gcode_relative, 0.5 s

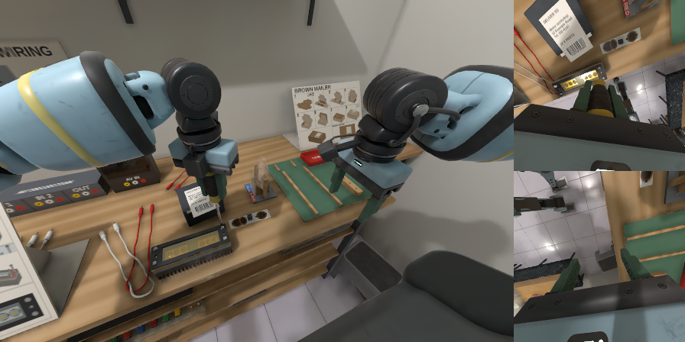R 350 -300 191, -1 0 -100, 100 0 -1, 75. L 473 -38 201, 0 0 -100, -58 -82 0, 29. Base. Head -21 39. Camera 194 -31 471, 72 -28 -63, -36 -93 0

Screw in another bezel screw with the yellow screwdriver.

T2 G91 G1 X-2.2 Y2.0 Z10.0 A0.3 B0.3 C61.4 S0.0
